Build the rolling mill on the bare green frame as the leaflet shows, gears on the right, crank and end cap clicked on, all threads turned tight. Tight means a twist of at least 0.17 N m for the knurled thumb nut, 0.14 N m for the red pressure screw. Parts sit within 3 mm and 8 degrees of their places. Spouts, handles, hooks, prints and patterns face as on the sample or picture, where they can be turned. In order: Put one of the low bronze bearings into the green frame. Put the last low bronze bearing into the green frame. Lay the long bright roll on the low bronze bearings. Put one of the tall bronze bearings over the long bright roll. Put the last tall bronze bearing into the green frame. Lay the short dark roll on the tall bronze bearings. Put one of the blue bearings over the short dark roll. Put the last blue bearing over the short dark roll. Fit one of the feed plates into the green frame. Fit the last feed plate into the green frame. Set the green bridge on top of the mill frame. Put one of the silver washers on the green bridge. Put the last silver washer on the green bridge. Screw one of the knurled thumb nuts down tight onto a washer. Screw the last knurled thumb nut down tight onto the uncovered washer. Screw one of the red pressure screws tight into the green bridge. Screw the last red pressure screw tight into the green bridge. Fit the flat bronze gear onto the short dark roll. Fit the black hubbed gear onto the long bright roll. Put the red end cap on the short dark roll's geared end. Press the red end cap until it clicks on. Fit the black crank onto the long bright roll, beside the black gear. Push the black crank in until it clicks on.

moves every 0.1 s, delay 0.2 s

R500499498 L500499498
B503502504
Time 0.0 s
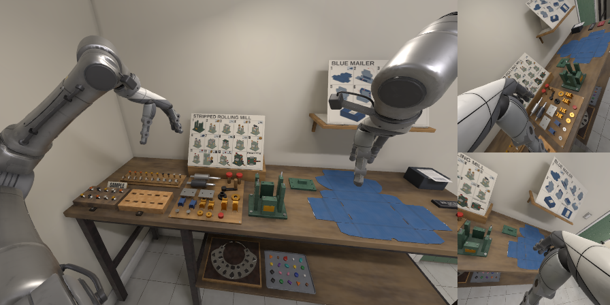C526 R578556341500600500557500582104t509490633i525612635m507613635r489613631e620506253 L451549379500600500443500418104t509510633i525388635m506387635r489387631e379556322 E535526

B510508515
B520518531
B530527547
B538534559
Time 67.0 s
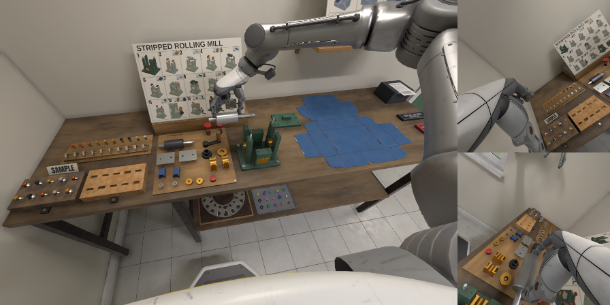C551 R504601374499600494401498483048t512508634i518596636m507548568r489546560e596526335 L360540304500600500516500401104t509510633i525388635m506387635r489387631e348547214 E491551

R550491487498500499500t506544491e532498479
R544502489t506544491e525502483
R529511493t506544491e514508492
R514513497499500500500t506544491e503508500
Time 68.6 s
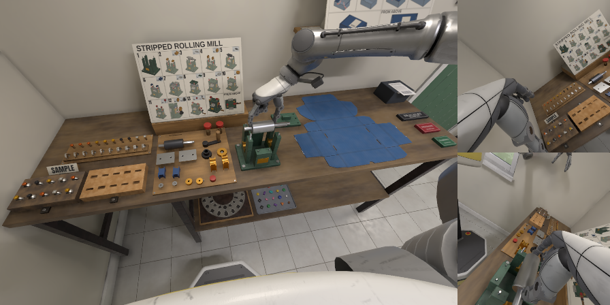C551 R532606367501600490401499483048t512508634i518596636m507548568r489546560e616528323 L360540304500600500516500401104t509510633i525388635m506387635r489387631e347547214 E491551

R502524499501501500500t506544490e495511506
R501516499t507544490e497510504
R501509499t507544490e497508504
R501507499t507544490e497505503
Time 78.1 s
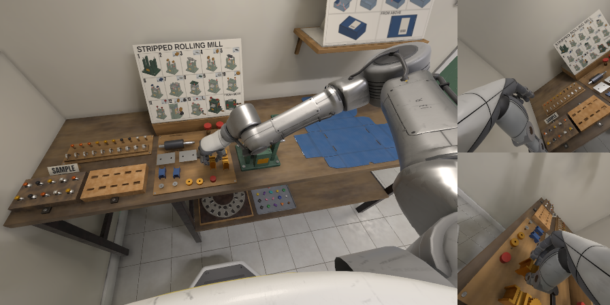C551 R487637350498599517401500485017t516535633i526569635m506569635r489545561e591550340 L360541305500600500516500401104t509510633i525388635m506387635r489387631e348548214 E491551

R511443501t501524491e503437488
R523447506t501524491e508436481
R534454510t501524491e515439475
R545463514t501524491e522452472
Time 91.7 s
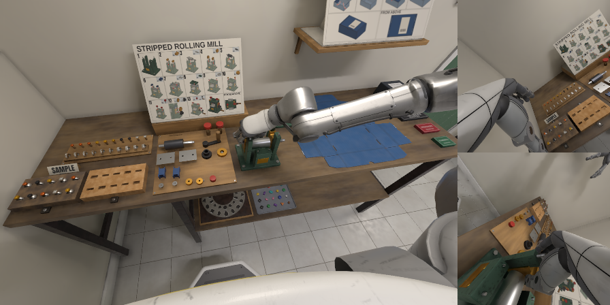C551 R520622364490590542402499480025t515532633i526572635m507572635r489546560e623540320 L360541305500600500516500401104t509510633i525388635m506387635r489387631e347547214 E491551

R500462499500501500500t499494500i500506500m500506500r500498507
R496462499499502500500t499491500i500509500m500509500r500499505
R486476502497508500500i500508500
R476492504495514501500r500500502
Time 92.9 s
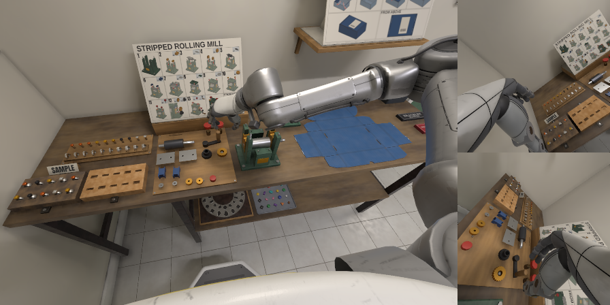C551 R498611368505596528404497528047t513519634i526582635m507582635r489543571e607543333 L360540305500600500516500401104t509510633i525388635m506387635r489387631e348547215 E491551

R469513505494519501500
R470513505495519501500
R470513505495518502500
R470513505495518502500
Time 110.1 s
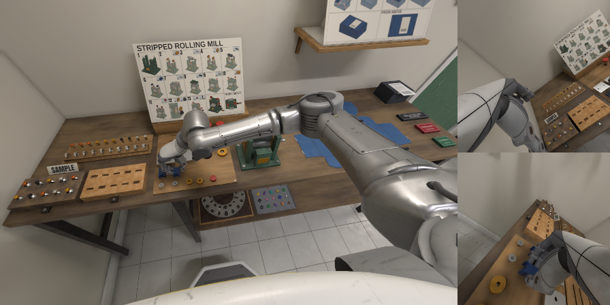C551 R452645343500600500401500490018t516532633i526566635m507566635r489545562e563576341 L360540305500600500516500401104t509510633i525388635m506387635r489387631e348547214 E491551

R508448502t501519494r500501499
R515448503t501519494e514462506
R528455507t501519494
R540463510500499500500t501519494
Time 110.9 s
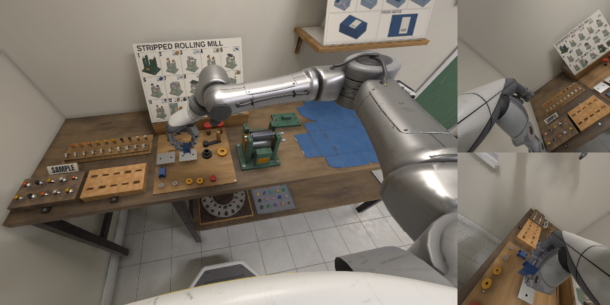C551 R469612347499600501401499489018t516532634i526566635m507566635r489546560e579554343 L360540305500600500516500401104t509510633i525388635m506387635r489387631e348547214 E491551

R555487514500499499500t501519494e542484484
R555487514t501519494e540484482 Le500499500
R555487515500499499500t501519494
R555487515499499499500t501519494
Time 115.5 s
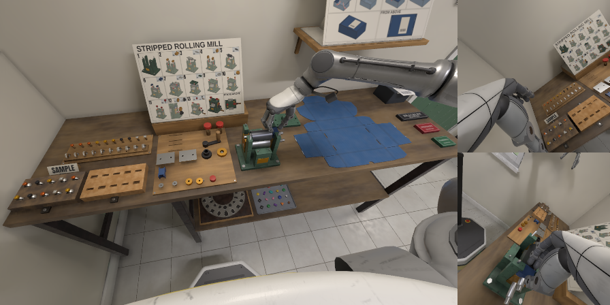C551 R545613369500600501402500482022t515530633i525567635m507568635r489546560e629546315 L360541305500600500516500401104t509510633i525388635m506387635r489387631e347547215 E491551

hold
R501495499
R501487499
R500474499i501502500m500503500r500498504
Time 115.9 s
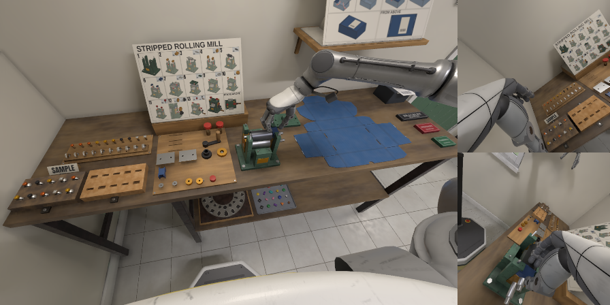C551 R545613369500600501402500482027t515528634i524572635m507571635r489546560e629546315 L360540305500600500516500401104t509510633i525388635m506387635r489387631e347547215 E491551

R498461498i501501500r500497507
R486463495t500500501i501500500r500497507
R467479490r500499506e487492513
R452498486r500500504e479500521
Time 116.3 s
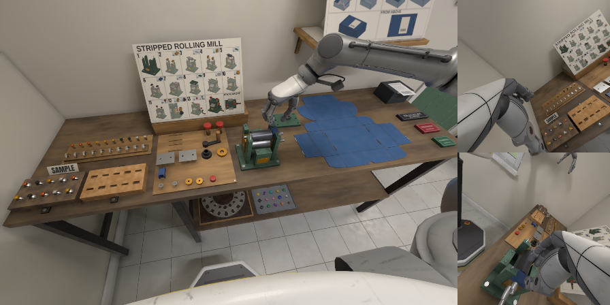C551 R544602369499600502402500483030t515528634i525574636m507574635r489544565e630543314 L360540305500600500516500401104t509510633i525388635m506387635r489387631e347547214 E491551

R446510485r500501503e475506524
R446516484r500500502
R447517484r500500501
R447518484
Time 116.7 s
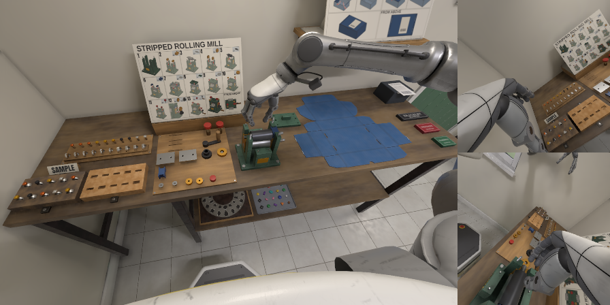C551 R525601364500600501402500482030t515528634i525574636m507574635r489544571e623541321 L360540305500600500516500401104t509510633i525388635m506387635r489387631e348547214 E491551

R447518484
R447518484e463513523
R447518484
R447518484
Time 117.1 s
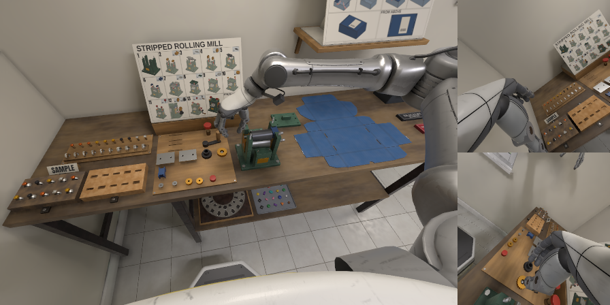C551 R503609357500600501402500482030t515528634i525574636m507574635r489543571e610547331 L360540305500600500516500401104t509510633i525388635m506387635r489387631e348547214 E491551

R447518484500501501500
R447518485
R447518485500500501500
R447518485e448516511
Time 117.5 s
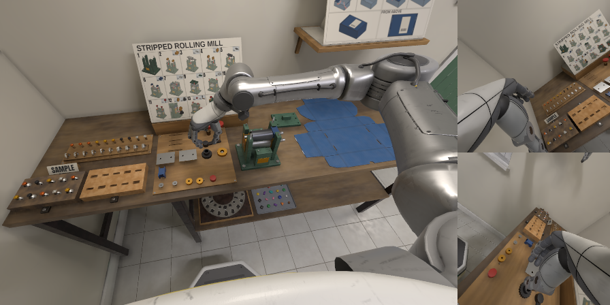C551 R481616351500600500401500483030t515528634i525574636m507574635r489543571e593553339 L360540305500600500516500401104t509510633i525388635m506387635r489387631e348547214 E491551

R447518485e447515508
R447518485e449519504
R447519484e446520501
R452522486e450520498
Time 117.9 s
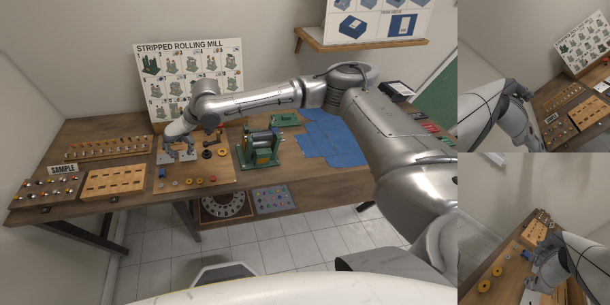C551 R459624345500600500402500482030t515528634i525574636m507574635r489543571e573559344 L360540305500600500516500401104t509510633i525388635m506387635r489387631e348547214 E491551

R460527489e458525494
R473530492e470525493
R487525496
R497517499
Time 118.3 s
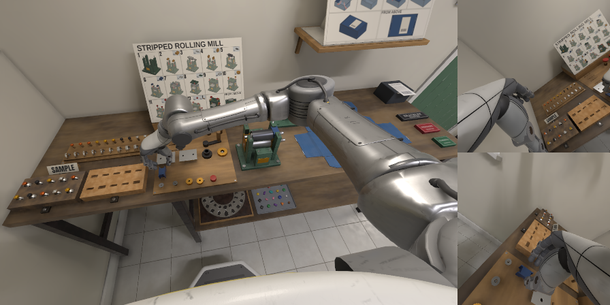C551 R440634340501600500402500482030t515528634i525574636m507574635r489543571e553567343 L360540305500600500516500401104t509510633i525388635m506387635r489387631e348547215 E491551

R501508500
R501502499500500500500
R501499499
hold
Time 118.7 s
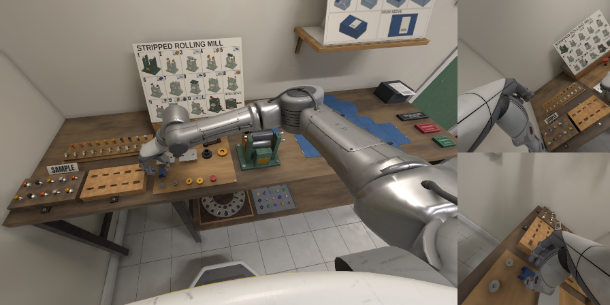C551 R438640340500600500402500483030t515528634i525574636m507574635r489543571e549573342 L361540305500600500516500401104t509510633i525388635m506387635r489387631e348547215 E491551

hold
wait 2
R502498499
hold
hold
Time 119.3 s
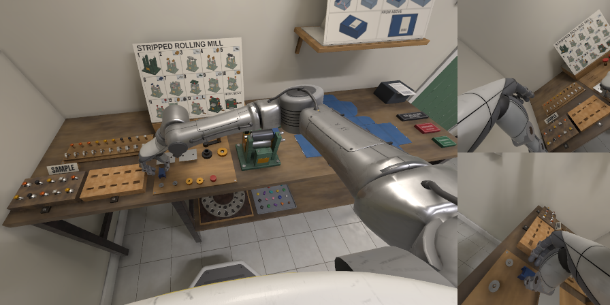C551 R438640340500600500402500483030t515528634i525574636m507574635r489543571e549573342 L360540305500600500516500401104t509510633i525388635m506387635r489387631e348547215 E491551

hold
R501504500
R501509500
R501511499
R501510499t500502500i500497500m500498500
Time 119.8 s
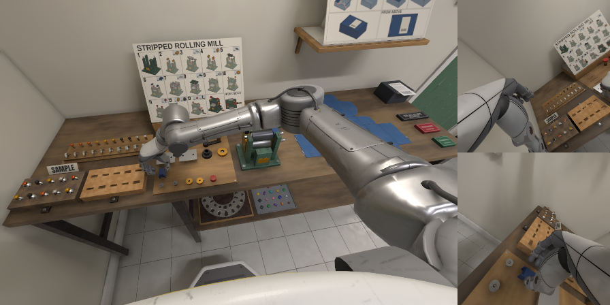C551 R438640340500600500402500483030t515528634i525574636m507574635r489543571e549573342 L360540305500600500516500401104t509510633i525388635m506387635r489387631e348547215 E491551

R501509499t500504499i500498499
R501507499t501510498i500495499m500496499r500500498
Rt500501500i500499500m500499500r500500501
R501501500t500506499i500497500m500497499r500500499
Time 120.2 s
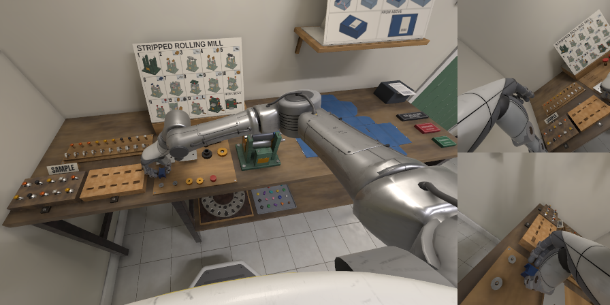C551 R438645340500600500402500483026t515530634i525572635m507573635r489543571e549576341 L360540305500600500516500401104t509510633i525388635m506387635r489387631e348547215 E491551

Rt499497500i500501500m500499500r500500501
Rm500496500
R501499499t500505499i500497499m500498499
Rt501514497i499493499m500495498r500500497
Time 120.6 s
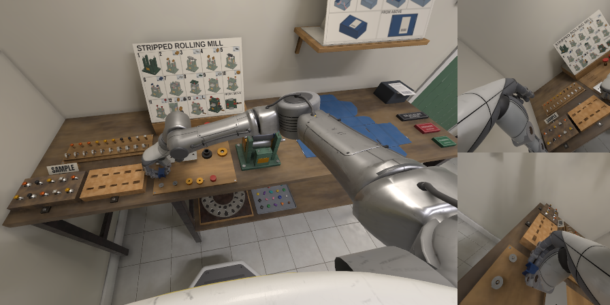C551 R438646340500600500402500483021t516533634i525570635m507570635r489543571e548576341 L360540305500600500516500401104t509510633i525388635m506387635r489387631e348547215 E491551

Rt502520495i499490498m500493497
Rt501517495m499492497r500500497
Rt501517495i499490497m499490497r500500497
Rt501517495r500500497
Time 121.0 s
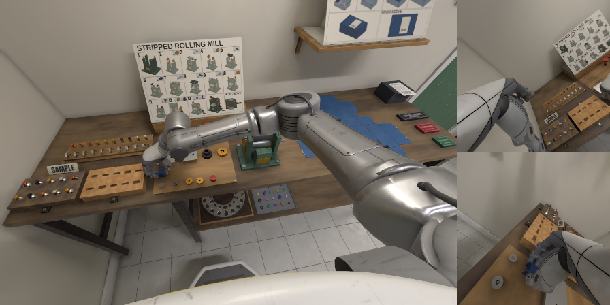C551 R438646340500600500402500483018t516535634i525569635m507569635r489543569e548576340 L360540305500600500516500401104t509510633i525388635m506387635r489387631e348547215 E491551

Rt501517495r500500497
R502498499t501518494m500492496r500501497
R503491499t501518494r500501497
R507483501t501518494r500501497
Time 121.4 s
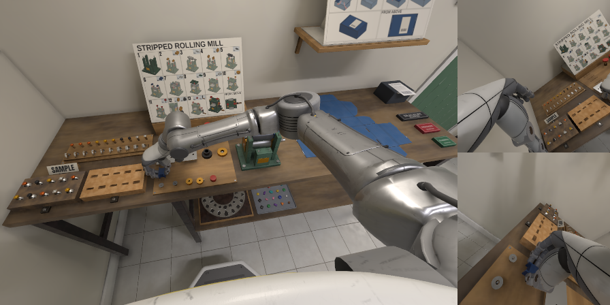C551 R438646340500600500402500483018t516534634i526568635m506568635r489543565e548576341 L360540305500600500516500401104t509510633i525388635m506387635r489387631e348547215 E491551

R521476505t501518494r500501498
R537474509t501518494
R548473512t501518494r500501499
R552473513t501518494m499492497r500502499
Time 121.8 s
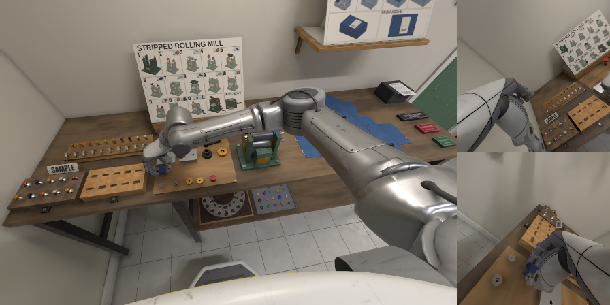C551 R442640341500600500402500482018t516534634i526568635m507568634r489545561e553573342 L360540305500600500516500401104t509510633i525388635m506387635r489387631e348547215 E491551

R553472513t501518494e547473501
R553472513t501518494
R552472513t501518494
R553472513t501518494
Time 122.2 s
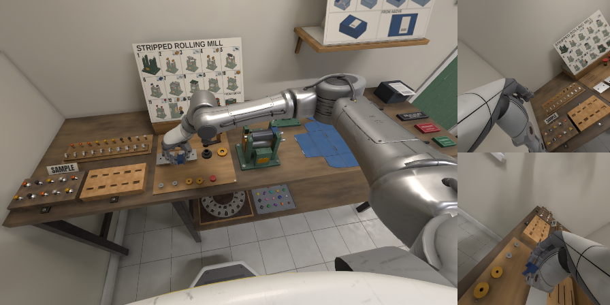C551 R461630346500600501402500483018t516534634i526568635m506568635r489547560e572564343 L360540305500600500516500401104t509510633i525388635m506387635r489387631e348547214 E491551

R553472513t501518494
R553471513t501518494
R552472513t500518494m500492497e539476484 Le500499500
R552472513t500518494e537477482 Le500498500
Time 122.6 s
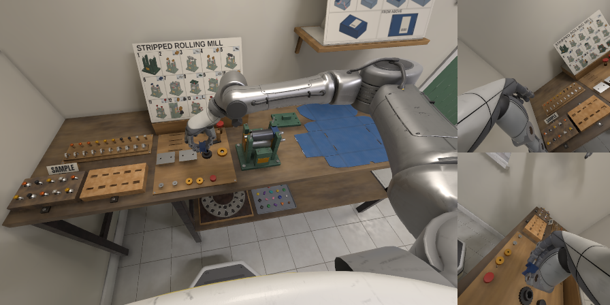C551 R482619352499600501402500483018t516534634i526568635m506568635r489547560e591555340 L360540305500600500516500401104t509510633i525388635m506387635r489387631e348547214 E491551

R553472514t500518494e535479481
R553474513t500518494e533484480
R550481513t500518494e528488481
R544493511t500518494e522494484
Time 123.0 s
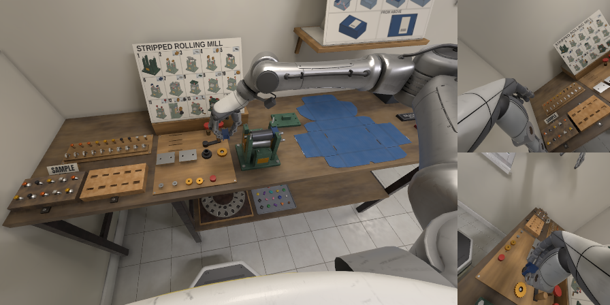C551 R503608357500600501402500483018t516534634i526568635m507569635r489547560e608546332 L360540305500600500516500401104t509510633i525388635m506387635r489387631e348547214 E491551

R529506507t500518494
R514512503t500518494i498490497
R504511500t500518494
R501504500t500518494
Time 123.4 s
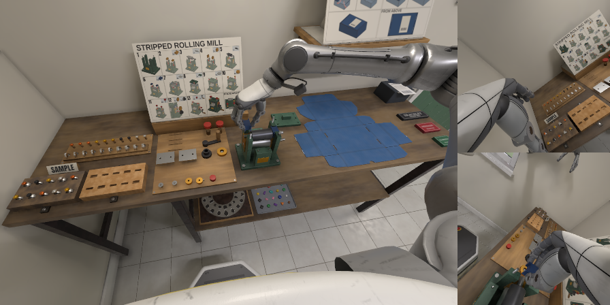C551 R519604362500600500402500483018t516534634i526568635m507569635r489547560e618542325 L360540305500600500516500401104t509510633i525388635m506387635r489387631e347547215 E491551

Rt500518494
Rt500518494
Rt500518494
R502504498t500518494
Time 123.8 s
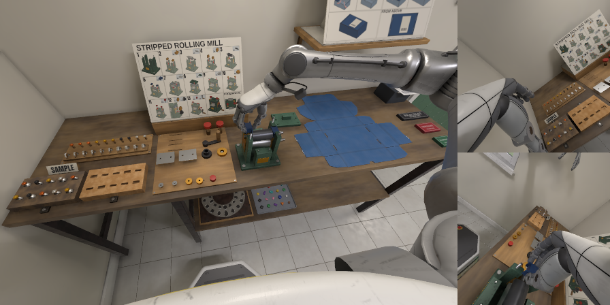C551 R520607362500600500402500483018t516534634i525568635m507569635r489547560e618544325 L360540305500600500516500401104t509510633i525388635m506387635r489387631e348547214 E491551

R502508498501499500500t500518494
R502510498t500518494
R501509499t499518494
R501508499t499518494
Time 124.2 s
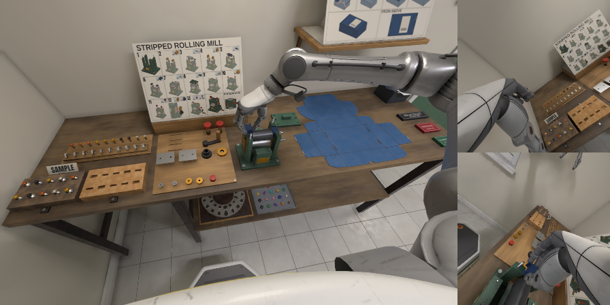C551 R520609362500600501402500482018t516534634i525568635m507569635r489547560e618545325 L360540305500600500516500401104t509510633i525388635m506387635r489387631e348547214 E491551

R501507499t499518494
R501504499t499518494
Rt499518494
Rt499518494
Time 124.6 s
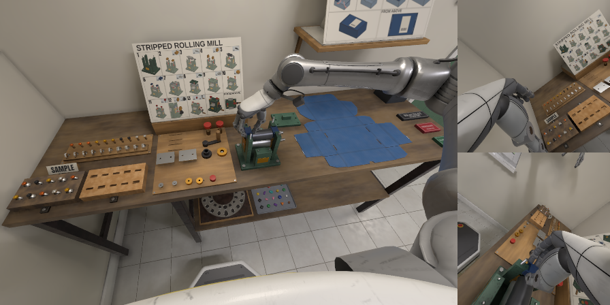C551 R520613362500600501402500482018t516534634i525568635m507569635r489547560e618547325 L360540305500600500516500401104t509510633i525388635m506387635r489387631e348547214 E491551

Rt499518494
Rt499514496i499493498m500494498
Rt500505499i500497500m500498500
Rt500499500i500501500m500501500
hold
Ri500501499
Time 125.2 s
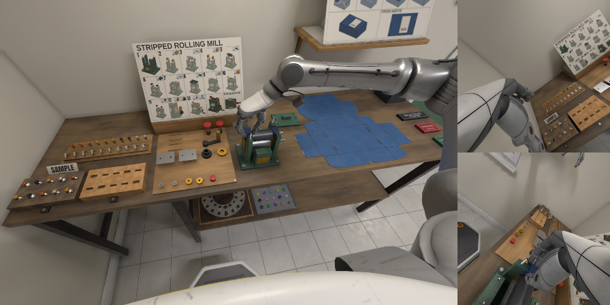C551 R520613362500600501402500482019t516534634i525569635m507569635r489547560e618547325 L360540305500600500516500401104t509510633i525388635m506387635r489387631e348547215 E491551

Rt500499500i500501500m500501500
Rt500497500i500503500m500503500
Rt499496500i500502500r500499501
Rr500498505
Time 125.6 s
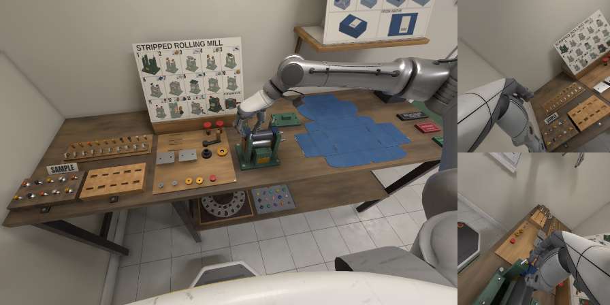C551 R520613362500600501402500482022t516533634i525571635m507570635r489547560e618547325 L360540305500600500516500401104t509510633i525388635m506387635r489387631e348547215 E491551

Rr500497507
R501498499r500499506
R501491499r500499503
R499483499t500498500i500502500m500502500r500500502
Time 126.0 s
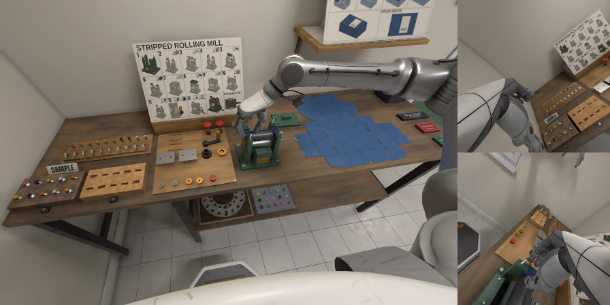C551 R520613362500600501402500482028t515529634i525573635m507573635r489545565e618547325 L360540305500600500516500401104t509510633i525388635m506387635r489387631e348547215 E491551

R488481499t499494500i500506500m500505500r500499502
R475485499t499491500i500509500m500508500r500500503
R459498499t498490500i500510500m500510500e470502521
R449511499t498490500i500511500m500511500r500500501e461508525
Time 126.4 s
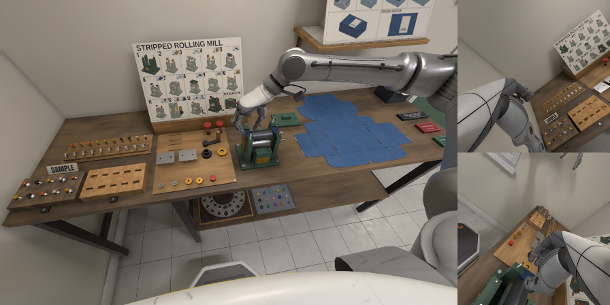C551 R518608362500600501402500482033t515526634i525575635m507575635r489544569e617545326 L360540305500600500516500401104t509510633i525388635m506387635r489387631e347547215 E491551

R445518499t498489500i500511500m500511500e456513525
R444518498t498489500i500511500m500511500e454516523
R444517498t499491500i500508500m500509500e453517520
R445518498m500505500e449518518
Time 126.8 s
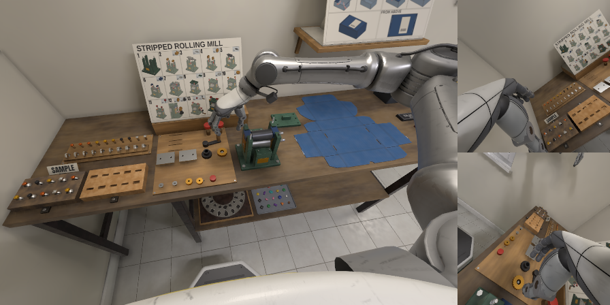C551 R499611362501600500402501482059t512513634i525589635m507589635r489544571e603548335 L360540305500600500516500401104t509510633i525388635m506387635r489387631e348547214 E491551

R445518498500501501500e448516515
R444519498e446516512
R444519499e447516508
R444518499e445515505
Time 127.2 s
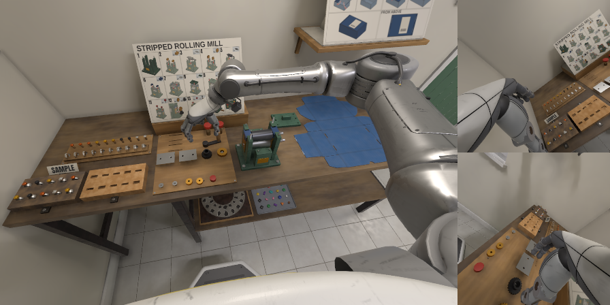C551 R476618362501600500402501482076t511505634i525597635m507597635r489544571e583554342 L360540305500600500516500401104t509510633i525388635m506387635r489387631e348547214 E491551

R444518498
R446519498
R453524499
R463530499
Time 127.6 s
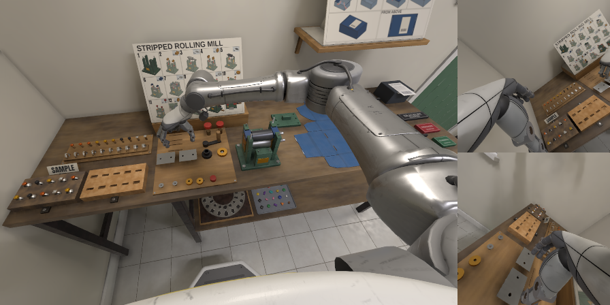C551 R453626362501600499402501482076t511504634i525597635m507597635r489544571e560560345 L360540305500600500516500401104t509510633i525388635m506387635r489387631e348547214 E491551

R479529499
R492522499
R500512500
hold
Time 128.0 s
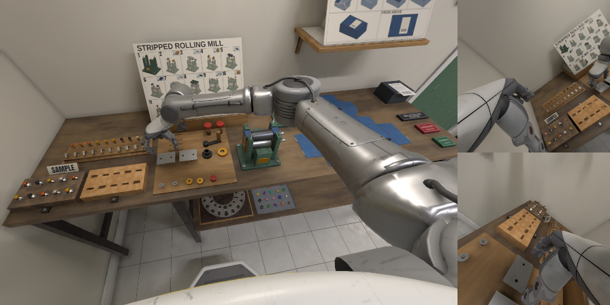C551 R438637361501600499402501482076t511504634i525597635m507597635r489544571e544568342 L361540305500600500516500401104t509510633i525388635m506387635r489387631e348547214 E491551

hold
hold
R501504499
R501508500e495503498
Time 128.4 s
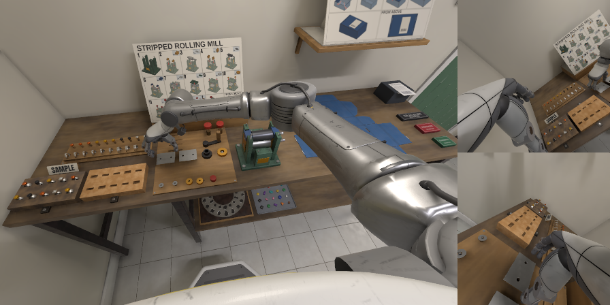C551 R437640362500600500402500482076t511504634i525597635m507597635r489544571e543570341 L360540305500600500516500401104t509510633i525388635m506387635r489387631e348547214 E491551

R501511500
R501509499
R501509498
R501507499
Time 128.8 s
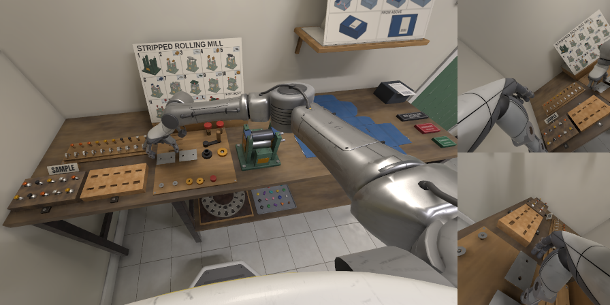C551 R437643362500600500402500482076t511504634i525597635m507597635r489544571e542571341 L360540305500600500516500401104t509510633i525388635m506387635r489387631e348547214 E491551

R501504499
hold
hold
Rt500501500i500497500m500498500
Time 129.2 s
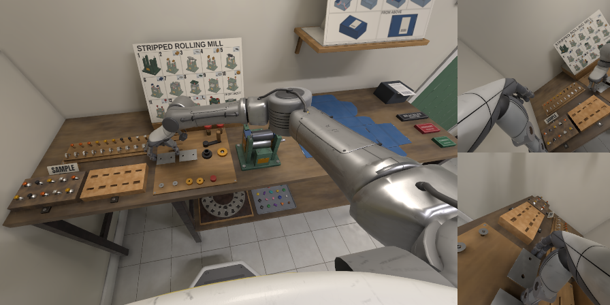C551 R437646362500600500402500482076t511505634i525597635m507597635r489544571e542573340 L360540305500600500516500401104t509510633i525388635m506387635r489387631e348547214 E491551

Rt501504500i500494500m500495500
Ri500494500m500495500
Rt500499500i500494500m500495500
Ri500499500m500495500
Rt500505500i500498500m500499500
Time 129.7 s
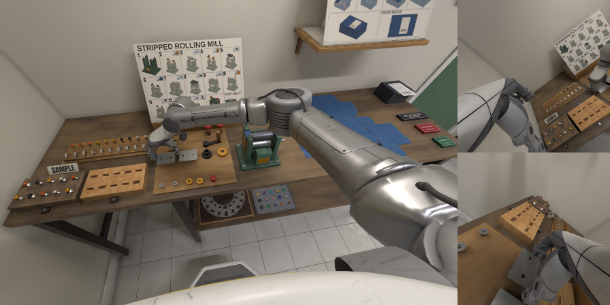C551 R437646362500600500402500482070t511506634i526592635m507593635r489544571e542573340 L360540305500600500516500401104t509510633i525388635m506387635r489387631e348547214 E491551

Rt501516499i500495500m500497499r500500498
Rt502525499i499490500m500493499r500500497
Rt501524498i499488499m500490498r500500497
Rt501524498i499485499m499487498r500500497
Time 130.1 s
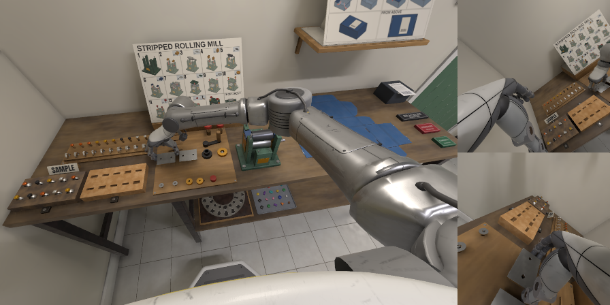C551 R437646362500600500402500482068t512508634i526591635m507592635r489544570e542573340 L360540305500600500516500401104t509510633i525388635m506387635r489387631e348547214 E491551

Rt501524497r500500497
Rt501524497r500500497
Rt501524497i499486499r500501497
R501497499t501525497m500489498r500501497
